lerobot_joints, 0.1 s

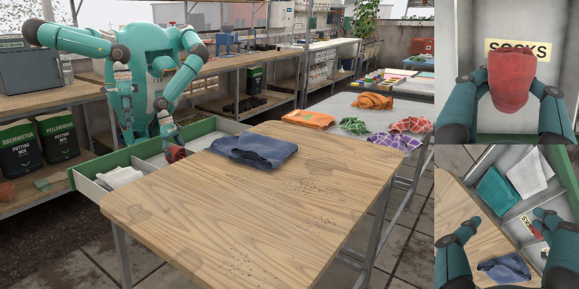R joints 85 92 -82 118 87 -72 -104, 417 -370 955, 15 -8 -98, -85 49 -17, 89, tips 0 -54 146, 12 52 147, -12 53 146. L joints 98 -6 -114 72 -109 56 26, 390 -148 731, 35 1 -94, 7 -100 2, 25, tips 0 26 146, 12 -16 147, -12 -17 147. Torso joints 482. Base. Camera 1399 -901 1317, -65 65 -39, 71 70 -1
{"right_j1.pos": 84.7, "right_j2.pos": 92.0, "right_j3.pos": -82.2, "right_j4.pos": 118.2, "right_j5.pos": 86.8, "right_j6.pos": -72.3, "right_j7.pos": -103.5, "right_grip.pos": 71, "right_thumb_x.pos": 0.0, "right_thumb_y.pos": -53.6, "right_thumb_z.pos": 145.9, "right_index_x.pos": 11.5, "right_index_y.pos": 52.2, "right_index_z.pos": 147.1, "right_middle_x.pos": -11.5, "right_middle_y.pos": 52.9, "right_middle_z.pos": 146.3, "left_j1.pos": 97.9, "left_j2.pos": -5.9, "left_j3.pos": -113.6, "left_j4.pos": 72.0, "left_j5.pos": -108.8, "left_j6.pos": 56.4, "left_j7.pos": 26.0, "left_grip.pos": 20, "left_thumb_x.pos": 0.0, "left_thumb_y.pos": 25.9, "left_thumb_z.pos": 145.9, "left_index_x.pos": 11.5, "left_index_y.pos": -16.2, "left_index_z.pos": 147.2, "left_middle_x.pos": -11.5, "left_middle_y.pos": -17.2, "left_middle_z.pos": 146.8, "t1.pos": 482.0, "forward.pos": 0.0, "left.pos": 0.0, "turn_left.pos": 0.0}

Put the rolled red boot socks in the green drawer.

{"right_j1.pos": 84.6, "right_j2.pos": 92.0, "right_j3.pos": -82.2, "right_j4.pos": 118.2, "right_j5.pos": 86.8, "right_j6.pos": -72.3, "right_j7.pos": -103.5, "right_grip.pos": 71, "right_thumb_x.pos": 0.0, "right_thumb_y.pos": -53.1, "right_thumb_z.pos": 145.8, "right_index_x.pos": 11.5, "right_index_y.pos": 52.0, "right_index_z.pos": 147.0, "right_middle_x.pos": -11.5, "right_middle_y.pos": 53.0, "right_middle_z.pos": 146.2, "left_j1.pos": 96.9, "left_j2.pos": -7.5, "left_j3.pos": -113.7, "left_j4.pos": 69.2, "left_j5.pos": -108.6, "left_j6.pos": 56.2, "left_j7.pos": 24.9, "left_grip.pos": 18, "left_thumb_x.pos": 0.0, "left_thumb_y.pos": 24.5, "left_thumb_z.pos": 145.7, "left_index_x.pos": 11.5, "left_index_y.pos": -14.3, "left_index_z.pos": 146.1, "left_middle_x.pos": -11.5, "left_middle_y.pos": -17.4, "left_middle_z.pos": 146.9, "t1.pos": 482.0, "forward.pos": -0.1, "left.pos": -0.3, "turn_left.pos": 0.0}
